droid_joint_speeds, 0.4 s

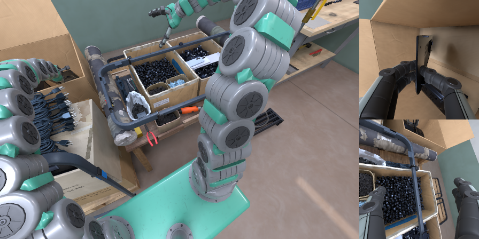R joints 14 8 15 19 25 19 -44, 716 -344 1122, 61 49 -62, 77 -16 62, 126, tips 0 -75 146, 12 74 147, -12 74 147. L joints 8 20 -7 14 5 4 3, 981 201 899, 78 0 -63, -63 0 -78, 0, tips 0 7 144, 12 -6 145, -12 -5 146. Camera 10 -37 1478, 46 -29 -84, -53 -85 0

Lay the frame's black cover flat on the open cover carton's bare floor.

[0.00, 0.00, 0.00, 0.00, 0.00, 0.00, 0.00, 0.00, 0.000, 0.000, 0.000, 0.000, 0.000, 0.000, 0.000, 0.000, 0.000, 0.00, 0.00, 0.00, 0.00, 0.00, 0.00, 0.00, 0.00, 0.000, 0.282, 0.034, 0.000, -0.292, 0.033, 0.000, -0.292, 0.039]
